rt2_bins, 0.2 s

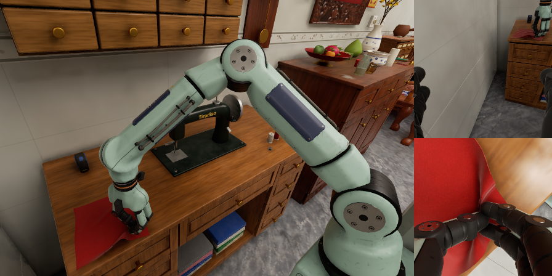R 441 -641 779, 0 0 -100, -57 82 0, 0, tips 0 -3 172, 15 5 175, -15 5 174. L 567 61 959, 35 -89 -31, -93 -36 -1, 152, tips 0 92 177, 15 -91 178, -15 -91 178. Camera 551 -203 1385, -55 -63 -54, -78 61 8

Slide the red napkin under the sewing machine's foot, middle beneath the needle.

0 128 127 126 128 128 128 255 128 128 128 128 128 128 128 128 128 128 128 128 128 128 128 0 128 128 128 128 128 128 128 128 128
